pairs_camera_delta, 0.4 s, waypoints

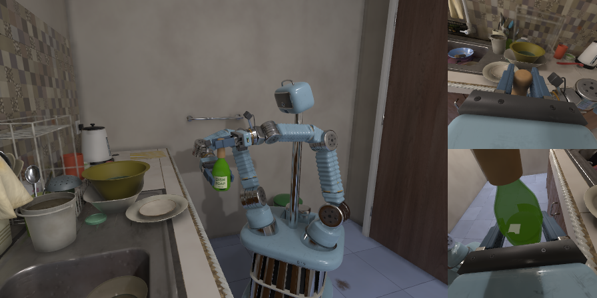R -7 118 934, 44 53 -72, -88 11 -46, 73. L -27 -21 906, -95 20 -24, -28 -19 94, 34. Camera 1221, -1 -98 -20

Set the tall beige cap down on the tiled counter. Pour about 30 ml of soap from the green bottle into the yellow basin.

R: position x=-1 y=+0 z=+0 rotation rx=+0.1 ry=+12.2 rz=+2.3 grip=-7 | L: position x=+0 y=-4 z=-3 rotation rx=-0.1 ry=-8.1 rz=-1.4 grip=-9
